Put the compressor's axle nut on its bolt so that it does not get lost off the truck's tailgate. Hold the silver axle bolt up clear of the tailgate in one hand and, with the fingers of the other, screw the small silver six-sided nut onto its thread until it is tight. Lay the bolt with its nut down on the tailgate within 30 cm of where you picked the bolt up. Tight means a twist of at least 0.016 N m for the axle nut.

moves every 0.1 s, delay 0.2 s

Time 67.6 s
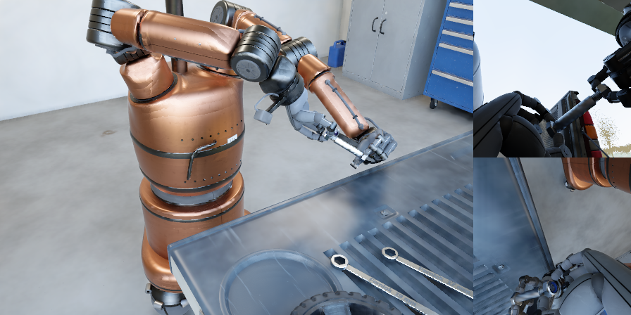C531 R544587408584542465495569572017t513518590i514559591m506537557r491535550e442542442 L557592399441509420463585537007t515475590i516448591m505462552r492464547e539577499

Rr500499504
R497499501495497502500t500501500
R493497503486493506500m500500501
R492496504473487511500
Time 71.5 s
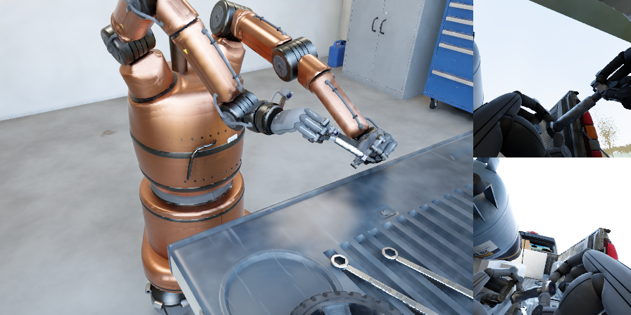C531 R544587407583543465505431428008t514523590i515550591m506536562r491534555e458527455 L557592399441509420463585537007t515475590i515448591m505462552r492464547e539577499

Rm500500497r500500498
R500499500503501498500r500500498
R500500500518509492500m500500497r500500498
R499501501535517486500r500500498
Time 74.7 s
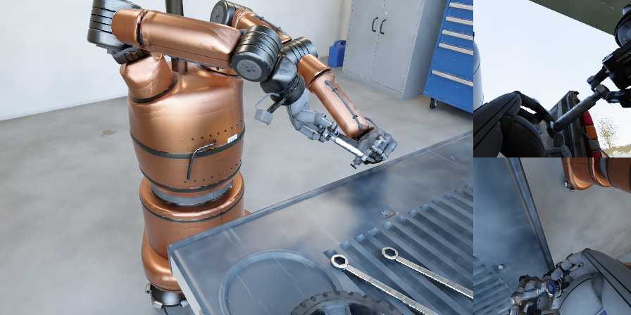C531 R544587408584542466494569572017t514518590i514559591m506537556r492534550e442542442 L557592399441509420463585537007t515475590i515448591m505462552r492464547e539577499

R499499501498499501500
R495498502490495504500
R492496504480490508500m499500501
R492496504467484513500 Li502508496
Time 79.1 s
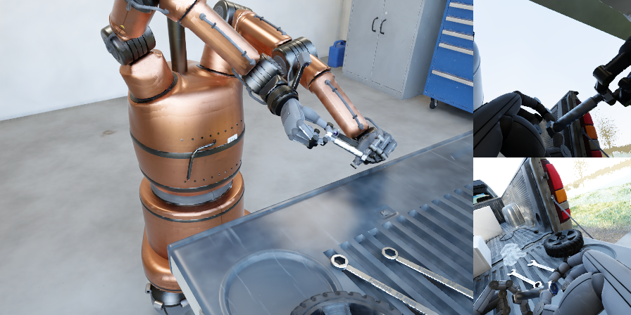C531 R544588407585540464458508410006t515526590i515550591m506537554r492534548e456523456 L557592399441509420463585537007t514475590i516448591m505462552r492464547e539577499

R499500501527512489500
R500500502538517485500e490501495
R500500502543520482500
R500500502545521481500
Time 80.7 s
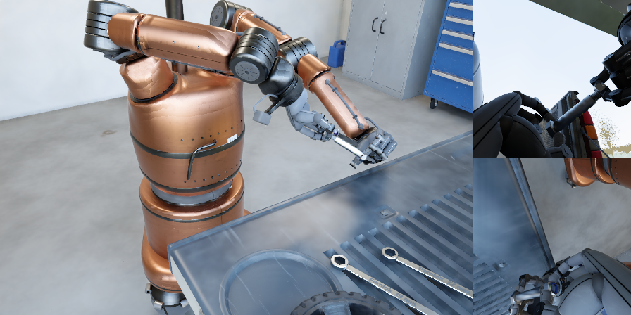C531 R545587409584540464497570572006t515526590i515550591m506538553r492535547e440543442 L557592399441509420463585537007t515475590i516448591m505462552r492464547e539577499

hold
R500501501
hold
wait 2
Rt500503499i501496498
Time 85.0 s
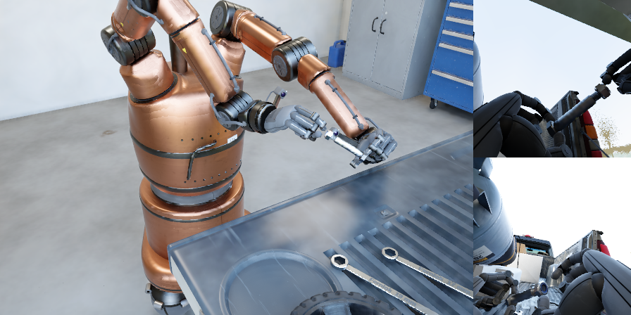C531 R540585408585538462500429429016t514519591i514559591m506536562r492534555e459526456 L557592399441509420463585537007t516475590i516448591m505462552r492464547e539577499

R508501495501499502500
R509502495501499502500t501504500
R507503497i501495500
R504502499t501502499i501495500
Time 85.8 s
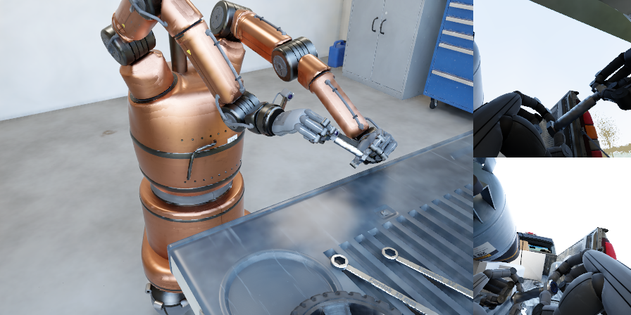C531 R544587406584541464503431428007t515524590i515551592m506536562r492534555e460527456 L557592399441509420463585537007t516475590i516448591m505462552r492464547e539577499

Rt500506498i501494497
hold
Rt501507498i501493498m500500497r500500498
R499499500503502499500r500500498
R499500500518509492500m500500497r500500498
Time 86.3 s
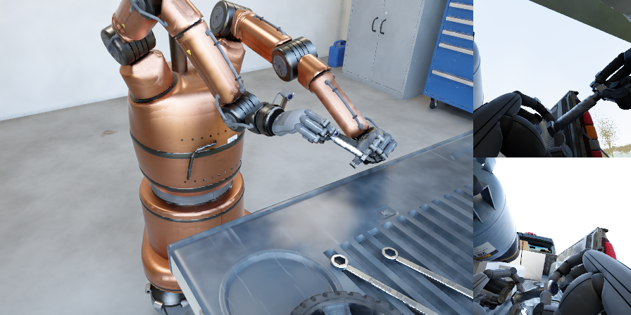C531 R544587406584541464503431428006t515525590i515550591m506537559r492534553e460527456 L557592399441509420463585537007t516475590i516448591m505462552r492464547e539577499

R500500501534516485500i501493497m500500497r500500498
R500501501543520482500
R500501502545521482500m500500498r500501498
R500501502545521482500
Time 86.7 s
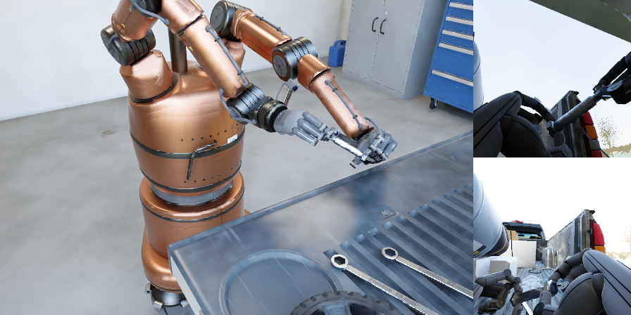C531 R544587406584540464486452414005t515525590i515550592m506537556r492534550e459526456 L557592399441509420463585537007t516475590i516448591m505462552r492464547e539577499

R500501502544521482500
R500501502544521482500m500501499r500501499e490496498
R500501502545521482500
R500501502545521482500
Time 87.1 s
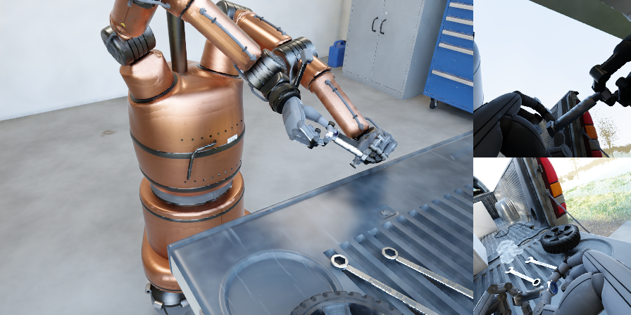C531 R544587407584540464453520414005t515525590i515550592m506537554r492535548e456521458 L557592399441509420463585537007t516475590i516448591m505462552r492464547e539577499

R500501502545521482500
R500501502545521482500r500501499
R500500502545521482500e484524479
R500500502544520482500
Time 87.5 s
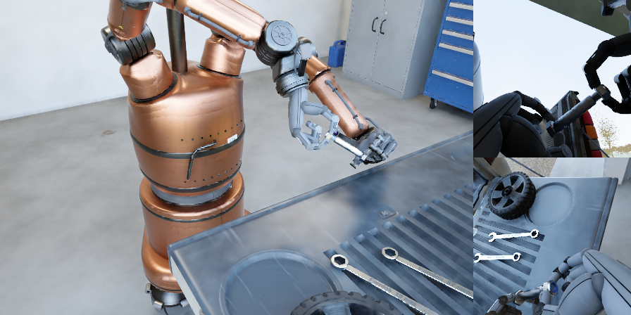C531 R544588408584540464448577464006t515525591i515550591m506538553r492535548e451523455 L557592399441509420463585537007t516475590i516448591m505462552r492464547e539577499

R500500501544520481500
R501500501545520481500
R500499501542519483500
R500499500526512489500
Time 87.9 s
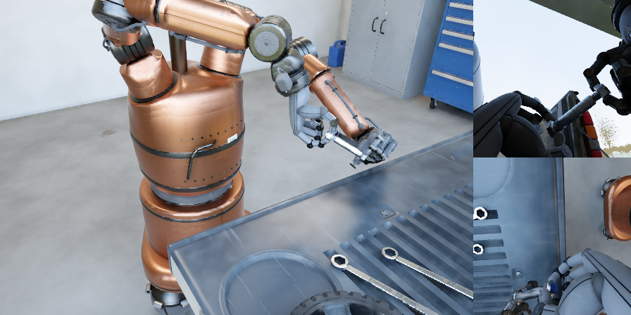C531 R545588408584540464468591527006t515525591i515550591m506538553r492536547e445534446 L557592399441509420463585537007t516475590i516448591m505462552r492464547e539577499

R500499501509504496500
hold
hold
hold
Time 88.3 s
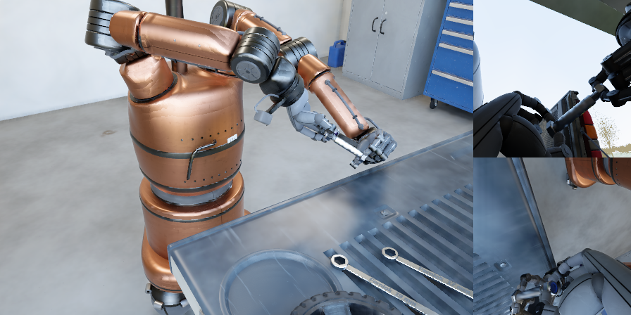C531 R545587408584540464497570571006t515525591i515550591m506538553r492536547e441542442 L557592399441509420463585537007t516475590i516448591m505462552r492464547e539577499

hold
R500500501
R500501501
Lt502492498i500508495
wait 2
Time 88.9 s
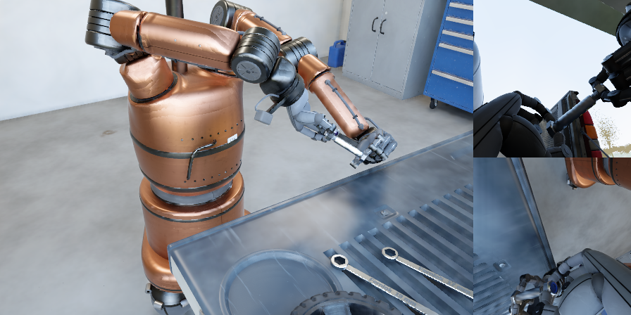C531 R545588408584540464496571571006t515525591i515550591m506538553r492536547e441542442 L557592399441509420463585537007t515475590i516448591m505462552r492464547e539577499

Rt500504498i501497498
Rt500501500i500499500
Rt500498500i500502500
Rt500495500i500504500
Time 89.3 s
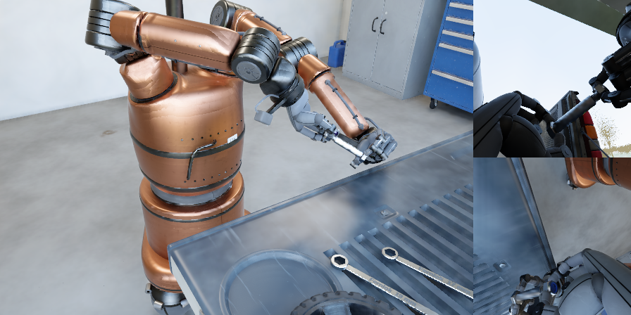C531 R545588408584540464496571571006t515525591i515550591m506538553r492536547e441543442 L557592399441509420463585537007t515475591i515449591m505462552r492464547e539577499

Rt499492500i499509499m500499502r500499502
Rt499492501m500500505r500498505
Rt499496500i499505500m500500505r500498506
Rt500500499m500500505r500499505
Rt500503499m500500504r500500504
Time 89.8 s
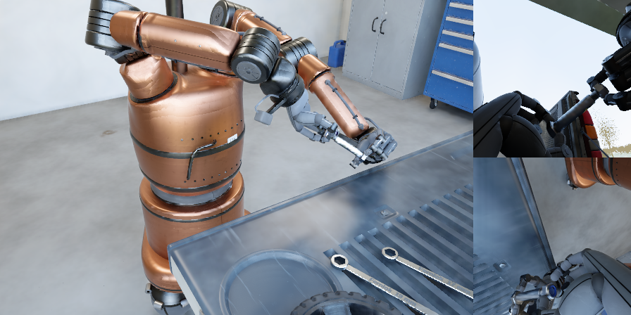C531 R545588408584540464496571571015t514519591i515556591m506537554r492536548e441543442 L557592399441509420463585537007t516476591i515449591m505462552r492464547e539577499

Rm500499504
R497498501495498502500
R493496503486493506500t500502500
R491496504474487511500
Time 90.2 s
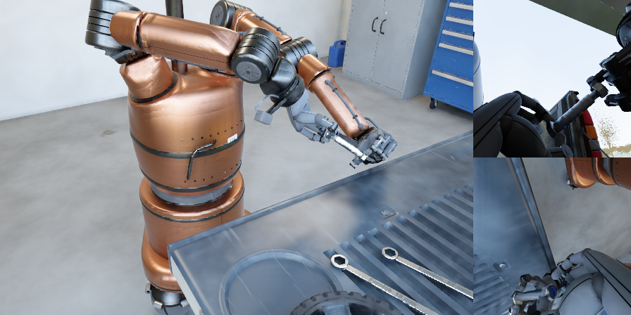C531 R545588408584540464496571571018t514517590i514559591m506537560r492534554e441543442 L557592399441509420463585537007t516476591i515449590m505462552r492464547e539577499

R492497503462481516500t500501500
R495497502455478519500
R497498501453477520500
R499499499453477519500
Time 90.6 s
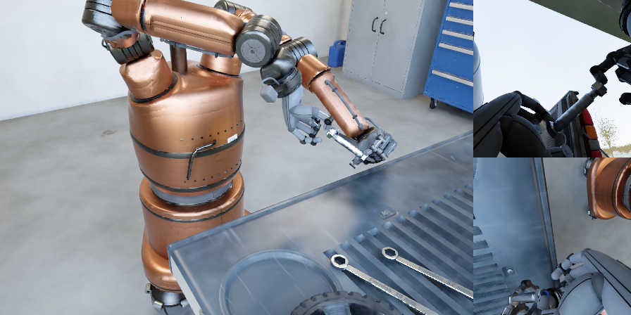C531 R542587409584541465474588539016t514519590i514559591m506536562r492534555e442533446 L557592399441509420463585537007t516476591i515449590m505462552r492464547e539577499

R499499498452477519500
R499499499453477519500
R499499499453478520500e513492511
R499498498453478519500 Lt500491496i501507497
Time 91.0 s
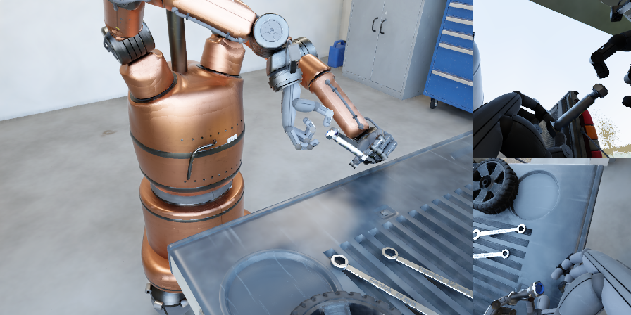C531 R541586409584541466449581472016t514520590i514559591m506536562r492534555e448520455 L557592399441509420463585537007t516476591i515449590m505462552r492464547e539577499

R500498498452477519500
R501497499452476519500
R502497499452476519500
R502497499453477518500
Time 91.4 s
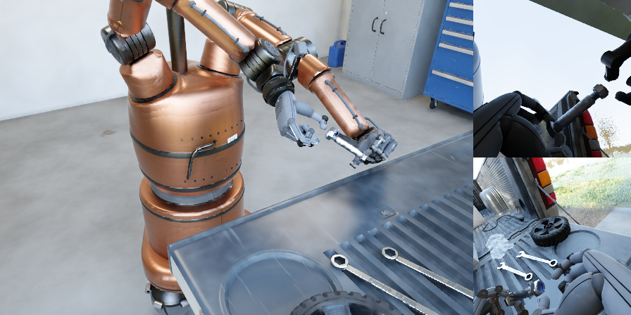C531 R540586408583543465456514412016t514520590i514559591m506536562r492534555e453519458 L557592399441509420463585537007t515475590i515449591m505462552r492464547e539577499

R501497500453477518500
R500498501463481514500
R500499501482490507500
hold
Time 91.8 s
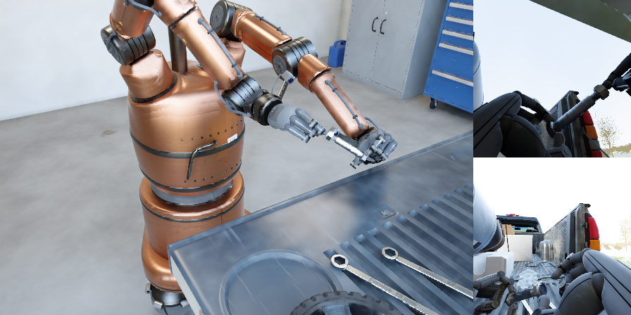C531 R541585408583543464494443418016t514520590i514559591m506536562r492534555e456523456 L557592399441509420463585537007t515475590i515448591m505462552r492464547e539577499

hold
R500499500500500499500
hold
hold
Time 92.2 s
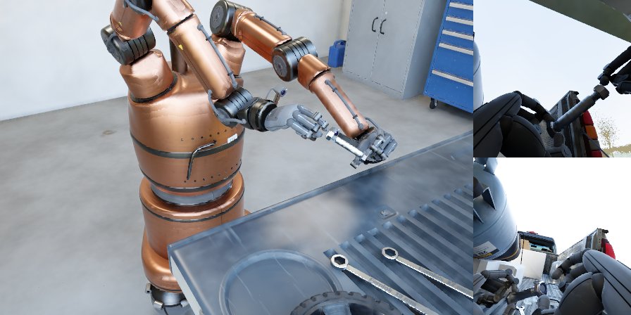C531 R541585408583543465505431428016t514520590i514559591m506536562r492534555e456525456 L557592399441509420463585537007t515475590i515448591m505462552r492464547e539577499

R504500499t501504500i501495500
R507502497
R508503497i500495500
R507503498t500503500i500495500
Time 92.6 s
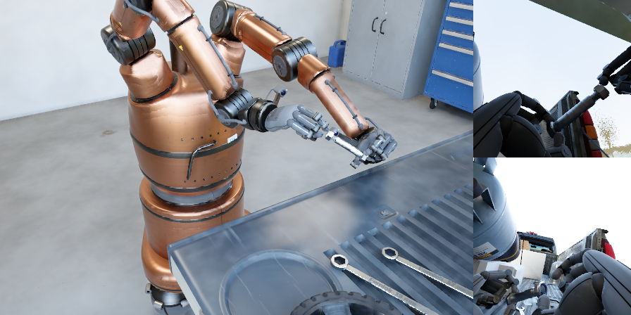C531 R541585408584542465505431428016t514520590i514559591m506536562r492534555e457525455 L557592399441509420463585537007t515475590i515448591m505462552r492464547e539577499

R504501499i500495500
Rt500498500i501495500
R500500500t500498500i500499500
Rt500502499i500498499m500500499
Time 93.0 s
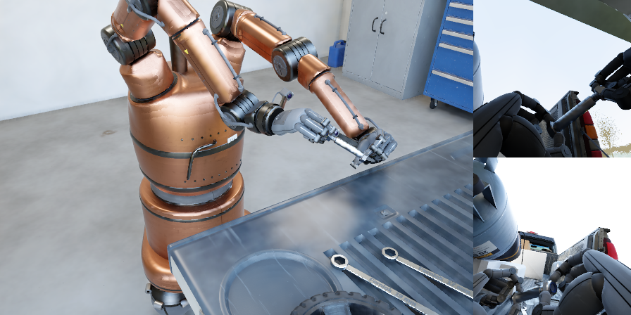C531 R544586406584542465505431428008t515524591i515553592m506536562r492534555e459527455 L557592399441509420463585537007t515475590i515448591m505462552r492464547e539577499

Rt500507498i500496498m500500497r500500498
Rt500507497i501494496
Rm500500497r500500498
Rt501507498i502492497m500500497r500500498
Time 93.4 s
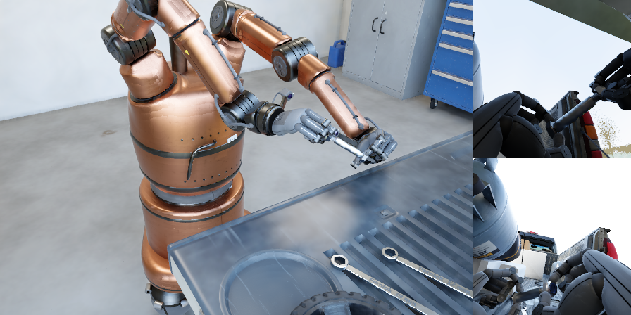C531 R544587406584542465505431428007t515523590i515551592m506536562r492534555e459527455 L557592399441509420463585537007t515475590i515448591m505462552r492464547e539577499

R500499501503501499500r500500498
R499500501518509493500i501492497m500500497r500500498
R499500501535517486500r500500498
R500501501543521483500
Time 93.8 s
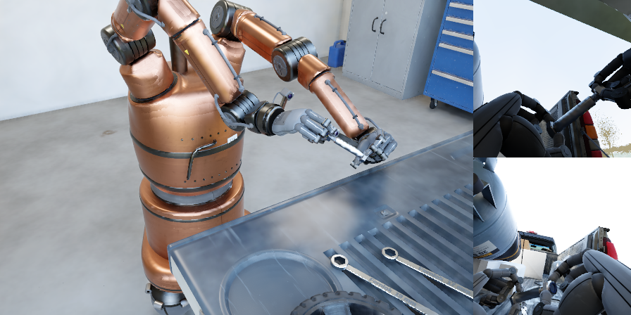C531 R544587406584542465504432427006t515525590i516550592m506536557r492534552e459527455 L557592399441509420463585537007t515475590i515448591m505462552r492464547e539577499

R500501501545522483500m500500498r500500498
R500501502545522483500
R500501503544522483500
R500501502544522483500t500507497m500501499r500501498e492497499
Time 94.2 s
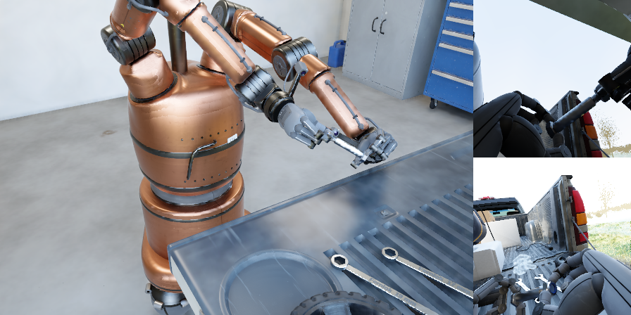C531 R544587406584542465469485406006t515525591i515550592m506536555r492534550e457523457 L557592399441509420463585537007t514475590i515448591m505462552r492464547e539577499

R500501502545522482500
R500501502545522482500
R500500502544522483500
R500500502544522483500
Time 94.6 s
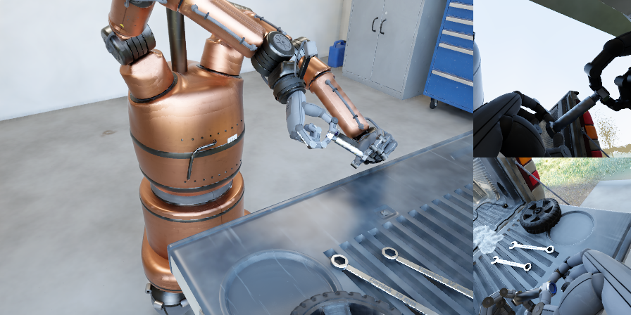C531 R544588407584542465446553434006t515525591i515550592m506537553r492535548e454521457 L557592399441509420463585537007t514475590i515448591m505462552r492464547e539577499

R500500502545522482500
R500501502545522482500
R500500502543520483500
R500499501533515487500
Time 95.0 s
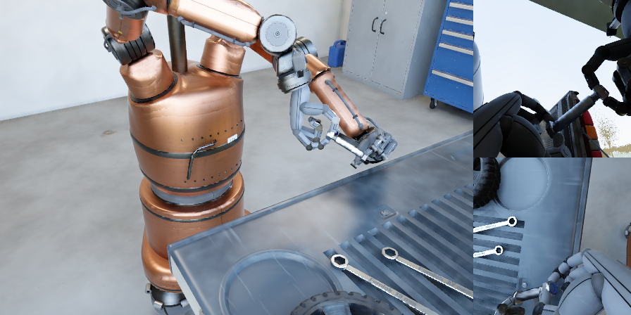C531 R545587408584542465455589500006t515525591i515550592m506537553r492535547e449527451 L557592399441509420463585537007t514475590i515448591m505462552r492464547e539577499

R500499500521510491500
R501499501515508494500
R500500501515507494500
R500500501515507494500
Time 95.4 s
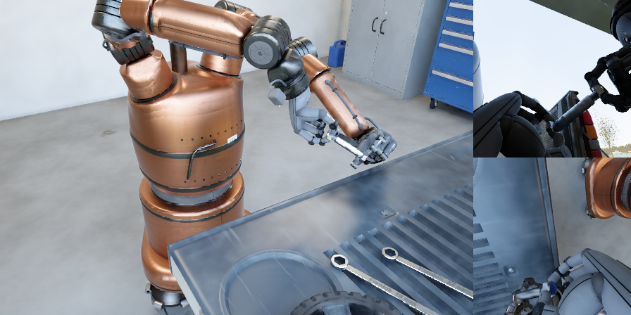C531 R545587408584542466479583551006t515525591i515550592m506537553r492535547e445537445 L557592399441509420463585537007t515475590i515448591m505462552r492464547e539577499

R500500500513507495500
R500499500508504497500
hold
hold
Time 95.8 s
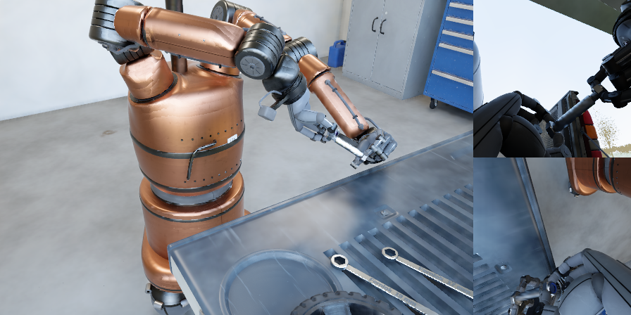C531 R545587408584543466491573568006t515525591i515550592m506537553r492535547e443541443 L557592399441509420463585537007t515475590i515448591m505462552r492464547e539577499

Rt500505498i501494497r500501500
Rt500502499i500498499r500501500
Rt500499500i500501500r500499500
Rt500496501i500503500r500499500
Rt499494501i499505500
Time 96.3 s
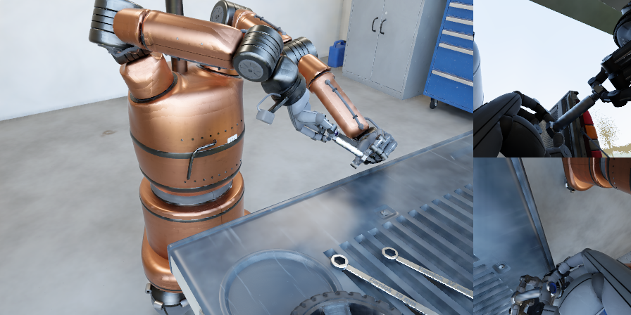C531 R545587408584543466494570571006t515525591i515550592m506537553r492536547e443542443 L557592399441509420463585537007t515475590i515448591m505462552r492464547e539577499

Rt499492500i499509499m500499504r500499504
Rt499497499i499507499m500499506
Rt500500499i500504500m500499506r500499505
Rm499500505r500500505
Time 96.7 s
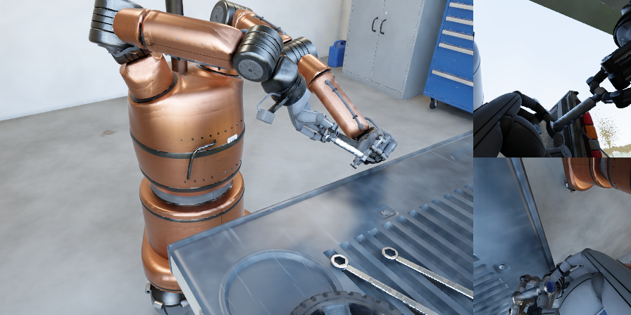C531 R545587408584543466494570571015t514519591i514556592m506537554r492535548e443542443 L557592399441509420463585537007t515475590i515448591m505462552r492464547e539577499

Rr500500504
R499499501498500500500t500501500m500501502
R495498502490496503500
R492496504480490508500m500500501
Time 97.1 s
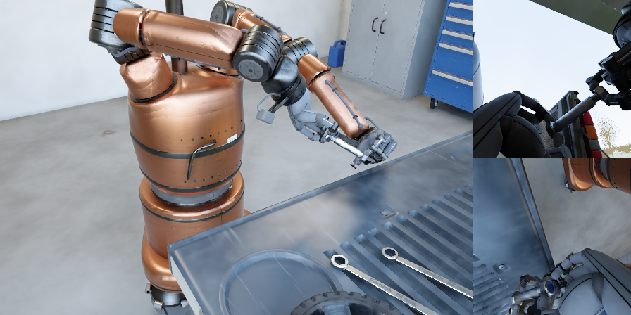C531 R545587408584543466494570571017t514519590i514560592m505536561r492534554e443542443 L557592399441509420463585537007t515475590i515448591m505462552r492464547e539577499

R492495505468483513500
R493497503458479517500
R496499501453477519500
R498499500452477519500e513472520
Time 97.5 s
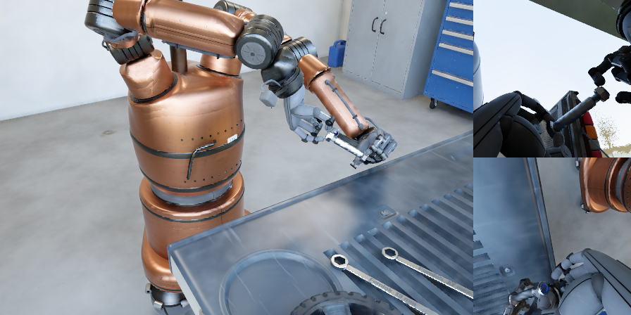C531 R542586409584542466477585547016t514519590i514560592m505536562r492534555e442534446 L557592399441509420463585537007t515475590i515448591m505462552r492464547e539577499

R499499499452477519500
R499499498452477519500
R499499498453477519500
R500499498453477519500e512496508
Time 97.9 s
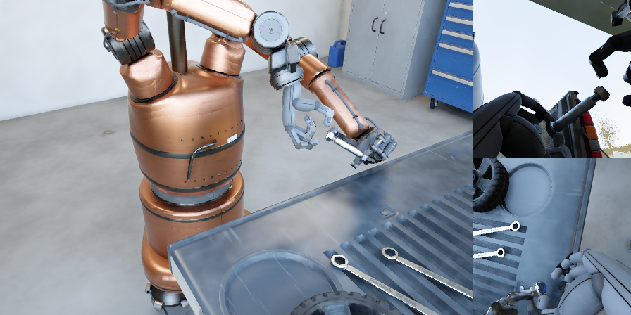C531 R541586409584542466450584481016t514519590i514560592m505536562r492534555e447522454 L557592399441509420463585537007t515475590i515448591m505462552r492464547e539577499

R500498498453477518500
R500498499452476518500
R501497500452476518500
R502497500452476519500
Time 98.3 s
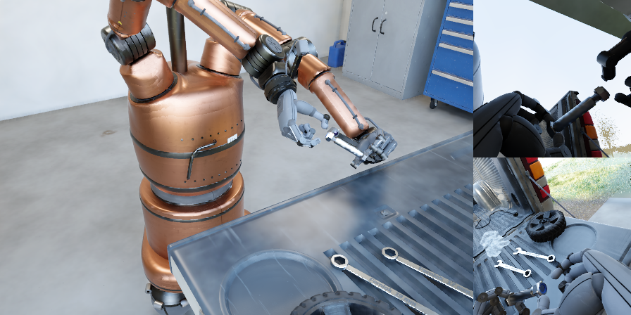C531 R541586408584543465453523415016t514519590i514560592m505536562r492534555e453519458 L557592399441509420463585537007t515475590i515448591m505462552r492464547e539577499

R502497500452476518500
R501498500455477517500
R500499501472486510500
R500499501490495503500
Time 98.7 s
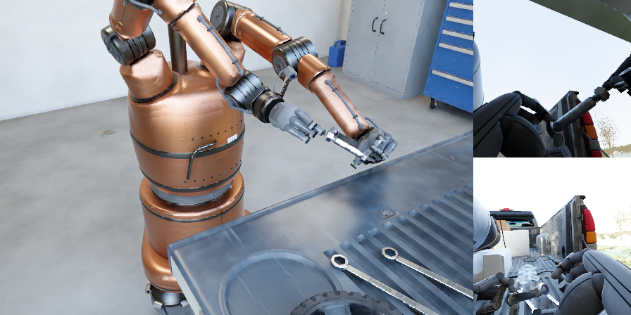C531 R541585408584542466490450414016t514519590i514560592m505536562r492534555e456523456 L557592399441509420463585537007t515475590i515448591m505462552r492464547e539577499

hold
hold
hold
hold
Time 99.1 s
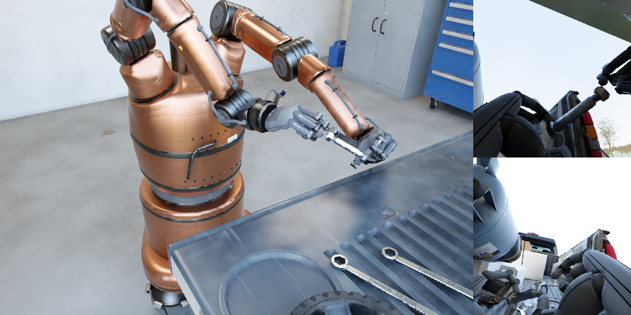C531 R541585408584542466506430429016t514519590i514560592m505536562r492534555e456525455 L557592399441509420463585537007t515475590i515448591m505462552r492464547e539577499

hold
R500498500
hold
hold
hold
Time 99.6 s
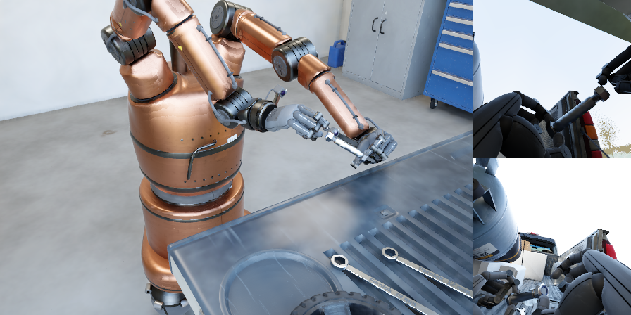C531 R541585408584542466505430429016t514519590i514560592m505536562r492534555e456525455 L557592399441509420463585537007t515475590i515448591m505462552r492464547e539577499

R503503498t500505500i500495500
R506505496500499500500
R507506497i500495500
R506504498i501495500
R504501499500500499500i501495500
